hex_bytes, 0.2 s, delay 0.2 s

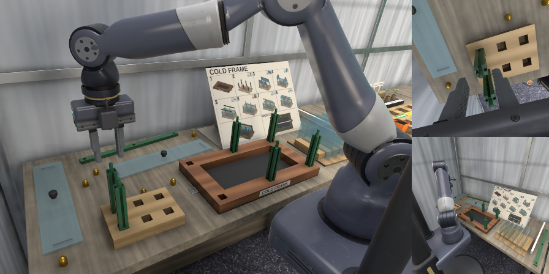R -189 317 514, 0 100 0, 86 0 51, 35. Base. Camera 504, 3 46 89, 100 -6 0

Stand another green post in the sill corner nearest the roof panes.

7F77FC8BD800800800AD6800800800
